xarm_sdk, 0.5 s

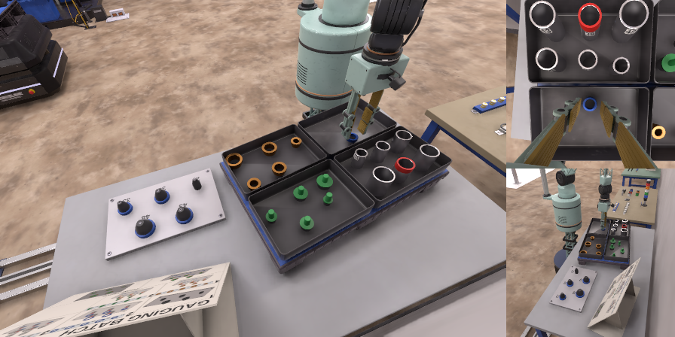R -168 -447 127, 0 1 -100, -100 0 0, 51. Base. Camera -647 -920 666, 16 62 -77, 94 -32 -7
arm.set_servo_cartesian([-168.0, -446.9, 126.9, 179.9, 0.5, -89.7])
arm.set_gripper_position(246)
base.move(0.0, 0.0, 0.0)

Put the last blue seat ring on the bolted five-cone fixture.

arm.set_servo_cartesian([-168.3, -446.8, 106.6, 179.3, 0.6, -89.7])
